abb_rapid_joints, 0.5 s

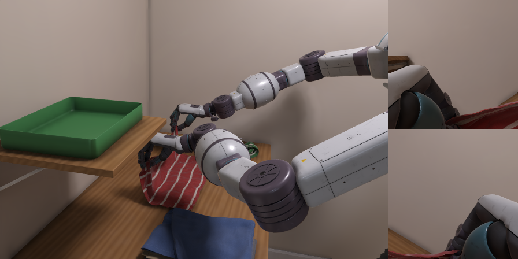R joints 85 61 -95 87 -13 -27 104, 871 -438 153, 55 -1 -84, 84 -1 55, 0, tips 18 48 154, 30 61 154, 6 62 155. L joints 74 20 -80 87 -9 -67 82, 863 -60 148, 54 4 -84, -84 1 -54, 0, tips 21 -48 154, 31 -63 155, 6 -61 155. Torso joints 525. Base. Camera 468 974 669, 20 -92 -33, -97 -23 4
T_ROB_R: MoveAbsJ [84.9,61.2,-94.8,86.9,-12.5,-27.4,103.6], vmax, fine, tool0;
T_ROB_R: g_MoveTo 0.0;
T_ROB_R: Set_thumb [18.0,47.7,153.8];
T_ROB_R: Set_index [29.7,60.6,154.3];
T_ROB_R: Set_middle [5.8,61.6,154.6];
T_ROB_L: MoveAbsJ [74.3,19.7,-80.2,86.7,-9.1,-67.2,82.5], vmax, fine, tool0;
T_ROB_L: g_MoveTo 0.0;
T_ROB_L: Set_thumb [20.7,-48.2,153.9];
T_ROB_L: Set_index [30.6,-63.0,155.0];
T_ROB_L: Set_middle [6.1,-61.1,154.9];
Set_torso [525.1];
Set_base [0.0,0.0,0.0];

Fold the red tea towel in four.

T_ROB_R: MoveAbsJ [78.9,64.9,-91.4,92.8,-21.8,-30.9,109.9], vmax, fine, tool0;
T_ROB_R: Set_thumb [22.8,66.0,147.8];
T_ROB_R: Set_index [28.9,50.8,150.6];
T_ROB_R: Set_middle [6.7,57.3,152.3];
T_ROB_L: MoveAbsJ [71.1,21.8,-81.7,92.8,-14.8,-70.9,85.6], vmax, fine, tool0;
T_ROB_L: Set_thumb [23.0,-65.1,148.4];
T_ROB_L: Set_index [29.3,-51.1,150.3];
T_ROB_L: Set_middle [6.5,-55.9,152.3];
